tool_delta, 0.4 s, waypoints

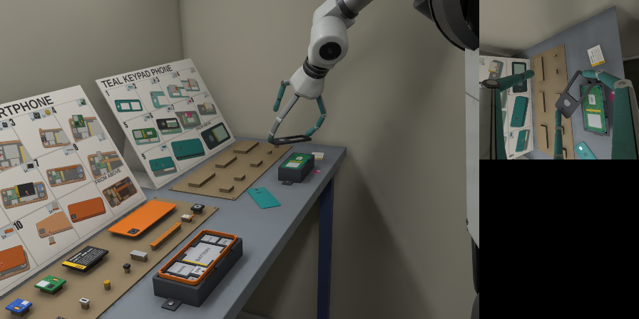R 111 323 1159, -28 80 53, 32 60 -74, 116, tips 0 -66 200, 56 30 200, -56 30 200. Base. Camera 431, -1 33 94, 100 4 0

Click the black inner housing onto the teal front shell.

R489521487502476468484t500500500i491499500m509499500 B500500500
